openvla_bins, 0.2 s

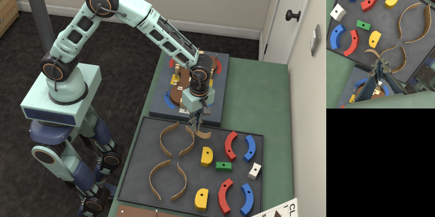R 118 62 1308, 0 67 75, -86 38 -34, 1. Base. Camera 1150, 0 -66 -75

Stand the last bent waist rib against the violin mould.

123 105 149 127 92 87 0 128 128 128
